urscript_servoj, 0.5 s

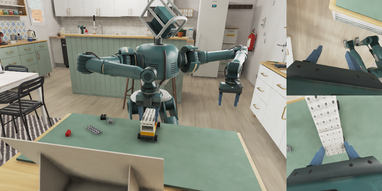R joints 104 47 -103 110 -83 83 -91, 433 -186 120, 2 0 -100, 45 89 1, 63. L joints 121 73 -123 124 -84 83 23, 359 311 108, -1 1 -100, -44 -90 0, 75. Torso joints 352. Base. Camera 1192 -432 546, -89 26 -36, 27 96 1
servoj([1.8107, 0.8121, -1.7989, 1.9192, -1.4465, 1.4562, -1.5945]) # right
rq_move(110) # right
servoj([2.1084, 1.2664, -2.1429, 2.1694, -1.4733, 1.4496, 0.4006]) # left
rq_move(81) # left
set_torso([0.352])
set_base([0.000, 0.000, 0.0000])

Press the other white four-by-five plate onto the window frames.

servoj([1.8027, 0.8127, -1.8011, 1.9193, -1.4546, 1.4480, -1.5931]) # right
rq_move(135) # right
servoj([2.1080, 1.2654, -2.1429, 2.1682, -1.4730, 1.4492, 0.4003]) # left
set_base([0.000, 0.000, -0.0002])
